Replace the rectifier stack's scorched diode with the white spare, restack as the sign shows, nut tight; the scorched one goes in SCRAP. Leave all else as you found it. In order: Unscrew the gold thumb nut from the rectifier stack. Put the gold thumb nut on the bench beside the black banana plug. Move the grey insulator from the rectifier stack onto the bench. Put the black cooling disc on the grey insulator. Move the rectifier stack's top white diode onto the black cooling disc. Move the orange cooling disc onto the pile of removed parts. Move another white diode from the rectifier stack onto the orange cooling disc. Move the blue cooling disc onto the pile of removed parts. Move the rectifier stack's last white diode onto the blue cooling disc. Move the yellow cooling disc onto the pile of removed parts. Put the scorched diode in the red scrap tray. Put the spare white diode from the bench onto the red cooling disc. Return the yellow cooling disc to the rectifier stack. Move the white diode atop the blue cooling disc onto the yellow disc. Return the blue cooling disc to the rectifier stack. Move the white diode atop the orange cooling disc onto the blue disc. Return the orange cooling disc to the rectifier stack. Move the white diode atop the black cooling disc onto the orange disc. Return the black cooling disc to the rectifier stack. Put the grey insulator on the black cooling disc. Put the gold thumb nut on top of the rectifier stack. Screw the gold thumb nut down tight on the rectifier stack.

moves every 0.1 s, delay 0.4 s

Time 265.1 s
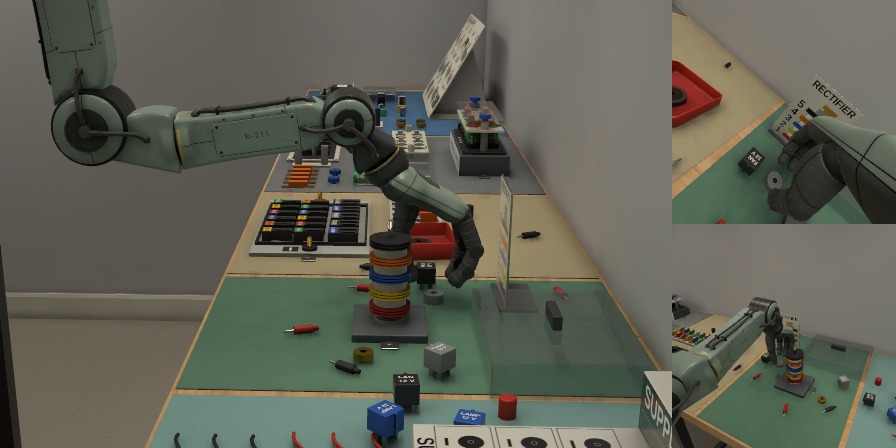C517 R536620584500600500600500508040t519527648i527586650m505586650r484586646e420564577

Rt500501500i501500500
Rt500507498i500496499m500496499
Rt500501500i500499500m500499500r500498500
Rt500503500i500496500m500496500r500494500
Rt500504501i500495501m500494500
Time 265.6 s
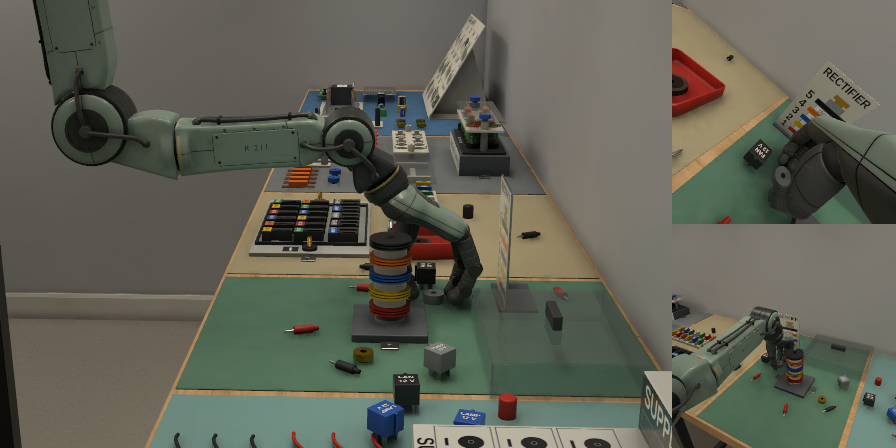C517 R536626584500600500600500508037t520529649i527584650m505585650r484583646e420564577

Rt500509500i500491500m500490500r500494500
Rt500501500i499500500m500499500r500497500
Rt500507498i500497499m500499499r499497500
Rt501514496i500494498m500498498
Rt502517495i500491497m500495498
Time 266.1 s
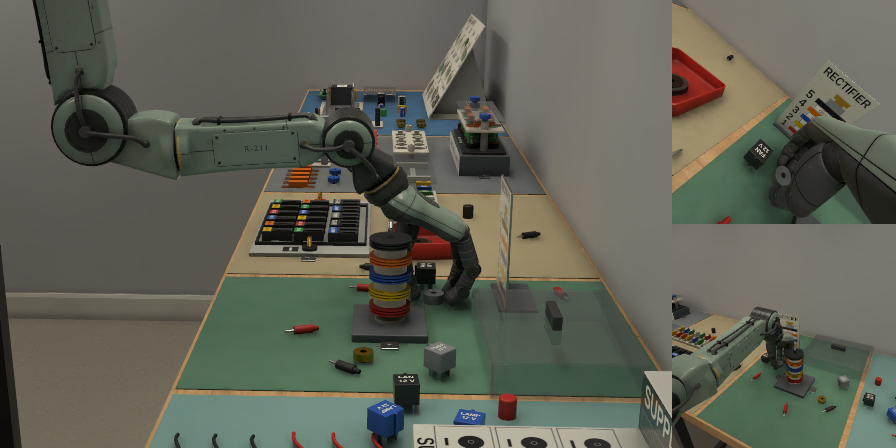C517 R536626584500600500600500508026t520534648i527579650m505579650r484578646e420564577

Ri500491497m500494498
Rt501515496i500490497m500493498r500499500
hold
hold
Rm501493498r500499500
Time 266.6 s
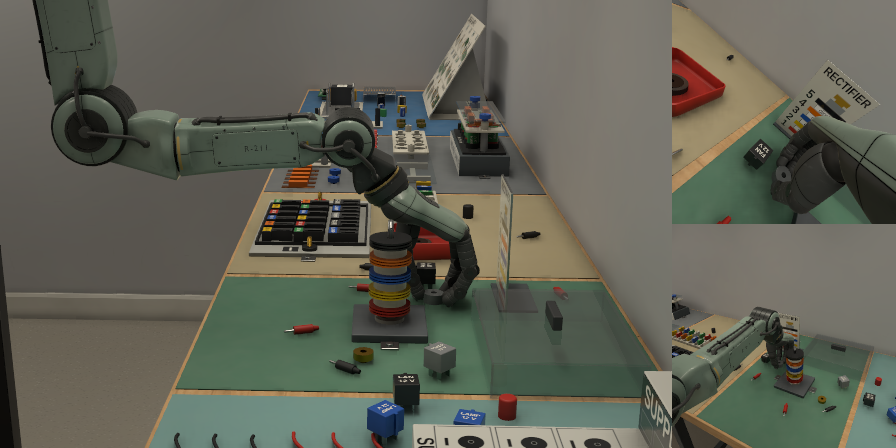C517 R536626584500600500600500508021t520538648i527578650m505578649r483575646e420564577

R500498500
R500491500
R500482500
R500471500
R499461500
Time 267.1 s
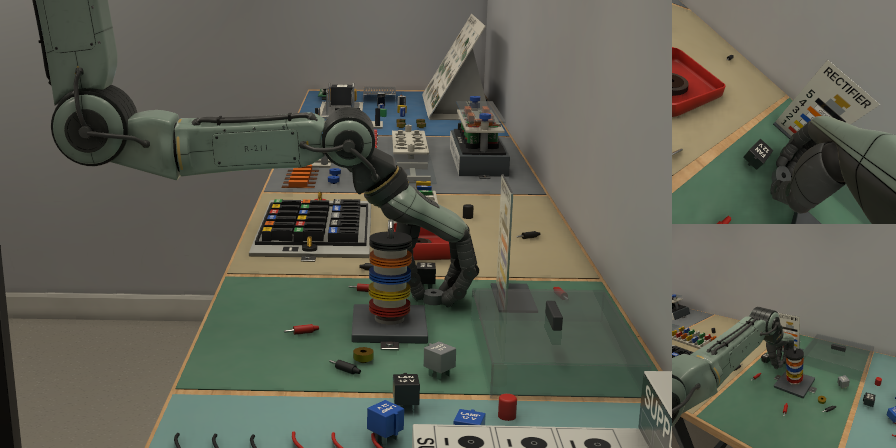C517 R536626584500600500600500508020t520538648i528577649m505578650r483573646e420564577

R499454499
R499451498
R497451495500498501500
R494451492500497501500
R490454486500496500500
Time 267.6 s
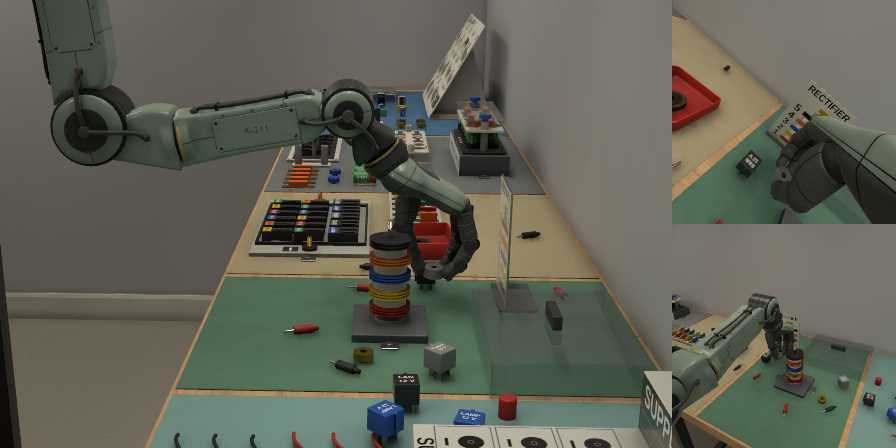C517 R535611584501600500600499508020t520538648i528577649m505578650r483573646e420564577

R485460480500494500500
R480472472500491501500
R476486465500489501500
R474500463500489501500
R475509466500489501500
